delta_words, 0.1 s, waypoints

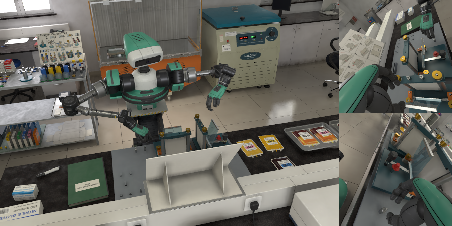R -202 1099 1460, 1 100 0, 100 0 -6, 26, tips 15 26 124, 24 67 125, 6 67 125, -10 40 66, -21 39 60. L 217 872 1464, 0 100 0, 74 0 67, 34, tips 15 -22 124, 24 -72 125, 6 -71 125, -10 -40 66, -21 -39 59. Base. Camera 1187, -2 52 85, 100 4 0

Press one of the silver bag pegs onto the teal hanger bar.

R down 12 away 1 ccw 1 open 1t500500500i499500500m500500500r500500500l500500500 L right 0 tipaway 0t500500500i501500500r500500499l500500499 B500500500
